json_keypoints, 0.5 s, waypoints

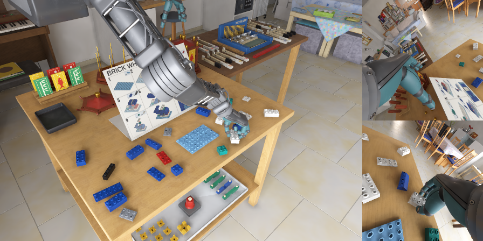R 433 -465 34, -1 0 -100, 77 -64 -1, 29, tips 15 25 124, 24 69 126, 6 69 125, -10 40 62. L 457 -51 378, 0 0 -100, -100 0 0, 96, tips 15 12 123, 21 -106 124, 4 -106 125, -13 -107 122. Base. Camera -259 -931 747, 51 59 -62, 76 -65 0
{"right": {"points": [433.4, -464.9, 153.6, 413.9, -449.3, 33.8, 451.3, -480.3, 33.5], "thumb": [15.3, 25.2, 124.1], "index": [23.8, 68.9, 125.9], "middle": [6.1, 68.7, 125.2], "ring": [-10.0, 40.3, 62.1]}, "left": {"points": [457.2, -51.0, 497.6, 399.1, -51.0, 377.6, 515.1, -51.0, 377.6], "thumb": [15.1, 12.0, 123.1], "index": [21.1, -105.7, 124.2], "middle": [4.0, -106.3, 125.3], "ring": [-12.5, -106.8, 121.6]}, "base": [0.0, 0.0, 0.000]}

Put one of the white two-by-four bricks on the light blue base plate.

{"right": {"points": [410.8, -439.8, 181.3, 400.0, -426.2, 61.4, 420.5, -453.1, 61.2], "thumb": [15.3, 28.7, 123.4], "index": [23.7, 66.8, 125.5], "middle": [6.0, 66.2, 124.3], "ring": [-10.0, 41.2, 61.0]}, "left": {"points": [457.1, -51.1, 497.7, 399.1, -51.1, 377.7, 515.1, -51.1, 377.6]}}
